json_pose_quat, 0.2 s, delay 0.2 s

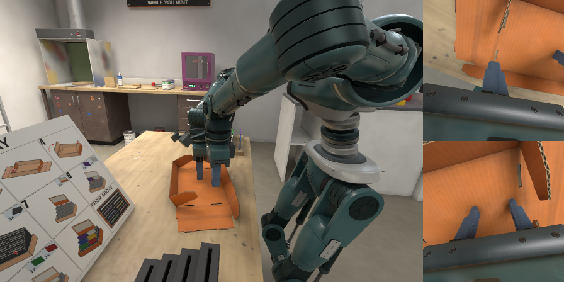R 445 18 15, 0 0 -100, 17 -99 0, 54. L 381 193 85, 1 0 -100, 18 -98 0, 0. Base. Camera 372 702 399, 4 -93 -36, -100 -5 2
{"right": {"position": [0.445, 0.018, 0.015], "rotation": [0.001, 0.996, 0.085, -0.002], "gripper": 0.054}, "left": {"position": [0.381, 0.193, 0.085], "rotation": [0.002, 0.996, 0.092, 0.003], "gripper": 0.000}, "base": [0.000, 0.000, 0.000]}

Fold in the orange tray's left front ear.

{"right": {"position": [0.445, 0.018, 0.005], "rotation": [0.002, 0.996, 0.085, -0.003]}, "left": {"position": [0.295, 0.212, 0.057], "rotation": [0.001, 0.996, 0.092, -0.001]}}
